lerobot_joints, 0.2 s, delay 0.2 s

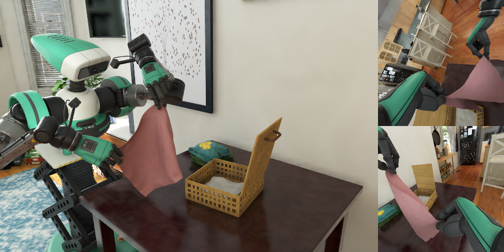R joints 60 54 -25 112 91 -68 44, 537 -126 976, -18 71 -68, 97 23 -3, 0, tips 13 40 125, 24 48 125, 2 47 125, -10 43 56, -22 42 51. L joints 110 20 -51 93 60 -104 15, 566 38 1114, 21 25 -94, -79 61 -1, 0, tips 14 -40 125, 24 -49 125, 4 -48 125, -10 -43 56, -22 -42 51. Torso joints 138. Camera 1264 -603 1352, -63 71 -32, 75 66 -3
{"right_j1.pos": 60.2, "right_j2.pos": 54.3, "right_j3.pos": -24.7, "right_j4.pos": 112.0, "right_j5.pos": 91.1, "right_j6.pos": -68.2, "right_j7.pos": 44.1, "right_grip.pos": 0, "right_thumb_x.pos": 13.2, "right_thumb_y.pos": 40.2, "right_thumb_z.pos": 124.7, "right_index_x.pos": 24.4, "right_index_y.pos": 48.3, "right_index_z.pos": 125.1, "right_middle_x.pos": 2.2, "right_middle_y.pos": 47.0, "right_middle_z.pos": 125.4, "right_ring_x.pos": -9.8, "right_ring_y.pos": 43.1, "right_ring_z.pos": 56.0, "right_little_x.pos": -22.0, "right_little_y.pos": 41.8, "right_little_z.pos": 51.0, "left_j1.pos": 110.3, "left_j2.pos": 20.3, "left_j3.pos": -51.4, "left_j4.pos": 93.0, "left_j5.pos": 60.3, "left_j6.pos": -104.0, "left_j7.pos": 15.2, "left_grip.pos": 0, "left_thumb_x.pos": 13.7, "left_thumb_y.pos": -39.8, "left_thumb_z.pos": 124.6, "left_index_x.pos": 24.1, "left_index_y.pos": -48.9, "left_index_z.pos": 125.3, "left_middle_x.pos": 4.1, "left_middle_y.pos": -47.7, "left_middle_z.pos": 125.5, "left_ring_x.pos": -10.0, "left_ring_y.pos": -43.1, "left_ring_z.pos": 55.8, "left_little_x.pos": -21.8, "left_little_y.pos": -41.9, "left_little_z.pos": 50.7, "t1.pos": 137.9}

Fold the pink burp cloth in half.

{"right_j1.pos": 69.7, "right_j2.pos": 54.3, "right_j3.pos": -29.3, "right_j4.pos": 113.8, "right_j5.pos": 83.6, "right_j6.pos": -76.4, "right_j7.pos": 50.2, "right_grip.pos": 0, "right_thumb_x.pos": 16.6, "right_thumb_y.pos": 59.9, "right_thumb_z.pos": 117.3, "right_index_x.pos": 21.7, "right_index_y.pos": 40.7, "right_index_z.pos": 122.4, "right_middle_x.pos": 4.9, "right_middle_y.pos": 39.1, "right_middle_z.pos": 121.0, "right_ring_x.pos": -10.8, "right_ring_y.pos": 42.7, "right_ring_z.pos": 55.5, "right_little_x.pos": -21.4, "right_little_y.pos": 41.0, "right_little_z.pos": 51.2, "left_j1.pos": 112.2, "left_j2.pos": 23.9, "left_j3.pos": -54.3, "left_j4.pos": 93.8, "left_j5.pos": 64.1, "left_j6.pos": -103.5, "left_j7.pos": 25.3, "left_grip.pos": 0, "left_thumb_x.pos": 16.9, "left_thumb_y.pos": -59.7, "left_thumb_z.pos": 116.7, "left_index_x.pos": 20.9, "left_index_y.pos": -39.6, "left_index_z.pos": 121.6, "left_middle_x.pos": 4.8, "left_middle_y.pos": -38.9, "left_middle_z.pos": 120.7, "left_ring_x.pos": -10.1, "left_ring_y.pos": -43.4, "left_ring_z.pos": 55.7, "left_little_x.pos": -21.5, "left_little_y.pos": -41.9, "left_little_z.pos": 50.6, "t1.pos": 138.2}
